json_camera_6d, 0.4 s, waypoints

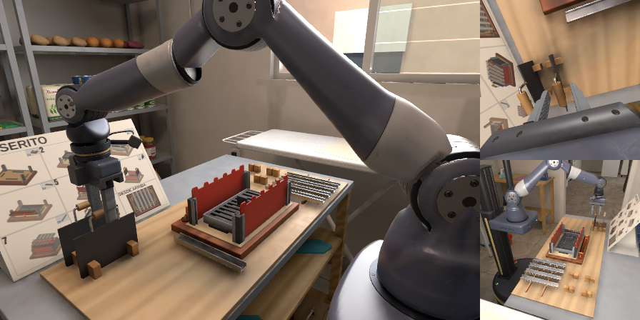R -284 108 607, 2 95 32, 81 17 -56, 42. Base. Camera 427, -1 -95 -31
{"arm": {"position": [-0.284, 0.108, 0.607], "rotation": [0.580, -0.268, 0.769, 0.815, 0.167, -0.555], "gripper": 0.042}, "base": [0.000, 0.000, 0.000]}

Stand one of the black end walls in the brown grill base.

{"arm": {"position": [-0.284, 0.111, 0.608], "rotation": [0.580, -0.267, 0.770, 0.815, 0.171, -0.554], "gripper": 0.042}, "base": [0.000, 0.000, 0.000]}
